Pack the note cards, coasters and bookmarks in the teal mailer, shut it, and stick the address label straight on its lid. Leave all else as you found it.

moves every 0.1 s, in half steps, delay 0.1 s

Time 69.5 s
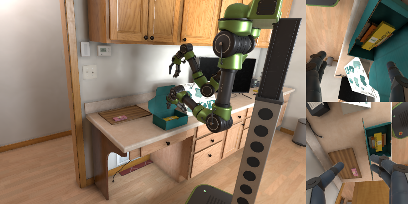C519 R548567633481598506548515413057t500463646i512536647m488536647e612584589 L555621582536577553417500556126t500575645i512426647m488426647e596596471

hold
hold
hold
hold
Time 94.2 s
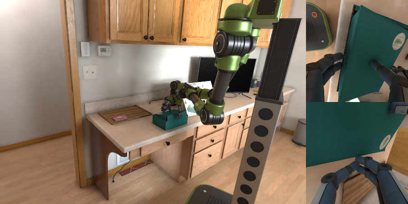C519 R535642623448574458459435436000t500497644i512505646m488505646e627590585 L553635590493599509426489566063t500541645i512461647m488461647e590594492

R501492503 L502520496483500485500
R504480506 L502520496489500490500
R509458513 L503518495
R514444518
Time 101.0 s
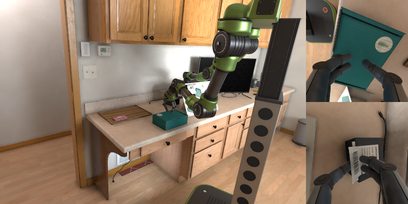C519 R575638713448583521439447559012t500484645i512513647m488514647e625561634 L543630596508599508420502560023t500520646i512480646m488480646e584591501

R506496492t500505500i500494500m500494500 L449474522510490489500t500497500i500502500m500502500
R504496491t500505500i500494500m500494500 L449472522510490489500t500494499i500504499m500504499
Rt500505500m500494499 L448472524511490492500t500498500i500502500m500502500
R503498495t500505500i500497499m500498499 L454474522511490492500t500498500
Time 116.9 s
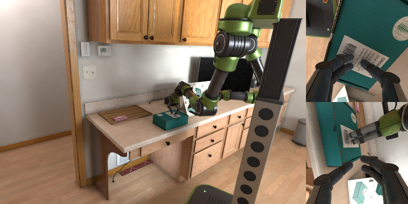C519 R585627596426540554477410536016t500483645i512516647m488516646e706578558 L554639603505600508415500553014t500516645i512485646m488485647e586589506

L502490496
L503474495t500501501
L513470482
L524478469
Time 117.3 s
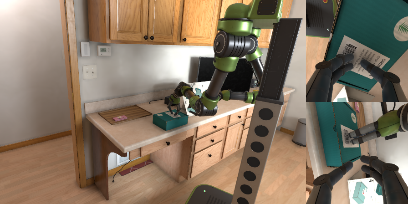C519 R585627596426540554477410536016t500483645i512516647m488516646e706578558 L554637603505600508415500553014t500516646i512485647m488485647e586590505

L525498467
L516512477
L508524488
L503530495
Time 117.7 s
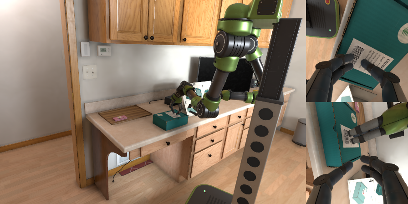C519 R585627596426540554477410536016t500483645i512516647m488516646e706578558 L557636599505600508415500553015t500517646i512485647m488485647e588591501

L501522498
hold
L502494496500500500500
L502480496
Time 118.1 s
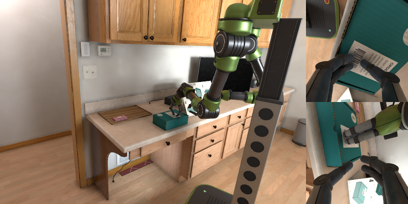C519 R585627596426540554477410536016t500483645i512516647m488516646e706578558 L557639598504600508415499553014t500516645i512485646m488485647e588591501

L501478498
hold
hold
hold
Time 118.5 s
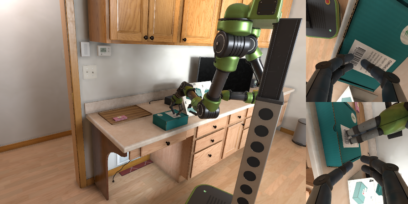C519 R585627596426540554477410536016t500483645i512516647m488516646e706578558 L557636598505600508415500553014t500517646i512485647m488485647e588591501

hold
hold
R528476502t500491500i500509500m500508500 L499474497t500508500i500492500m500492500
R551454505t500483500i500517500m500517500 L495452491t500516500i500484500m500483500
R551454505t500482500i500518500m500518500 L485432475t500519500i500481500m500480500
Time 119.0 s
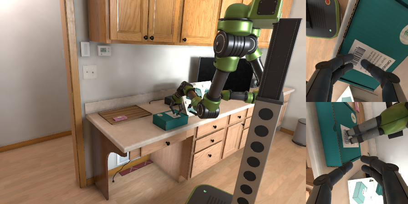C519 R586626596426540554477410536019t500481645i512517647m488517646e707578557 L557636598505600508415500553017t500518646i512484647m488484647e588591501

R533472500 L474428452
L461430434i500492500
L451434423
R498498499 L447436417
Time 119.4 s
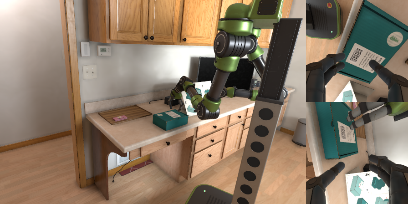C519 R592620597426540554477410536054t500464645i512535647m488535646e712573551 L553623591504600508415499553054t500536646i512465647m488465647e587592497

L446436414
L448436415
L450440418
L464456441
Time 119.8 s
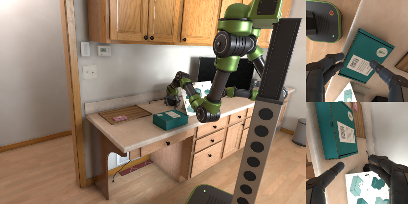C519 R592620597426540554477410536054t500464645i512535647m488535646e712573551 L543613578505600508415500553055t500537646i512465647m488465647e586594491

hold
hold
hold
hold
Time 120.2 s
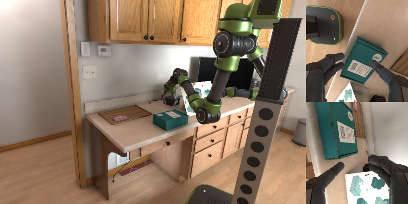C519 R592620597426540554477410536054t500464645i512535647m488535646e712573551 L540608572505600508415500553055t500537646i512465647m488464647e586594490

hold
hold
R504498497
hold
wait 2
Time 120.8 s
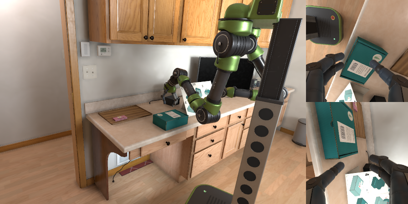C519 R592620597426540554477410536054t500464645i512535647m488535646e712572551 L540608572505600508415500553055t500537646i512465647m488464647e586594490

hold
hold
hold
hold
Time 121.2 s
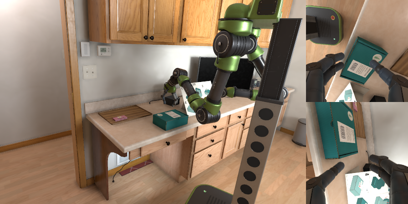C519 R592620597426540554477410536054t500464645i512535647m488535646e713572551 L540608572505600508415500553055t500537646i512465647m488464647e586594490

hold
hold
hold
hold
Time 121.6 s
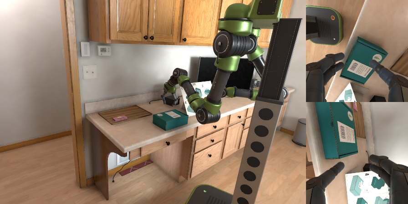C519 R592620597426540554477410536054t500464645i512535647m488535646e713572551 L540608572505600508415500553055t500537646i512465647m488465647e586594490

done
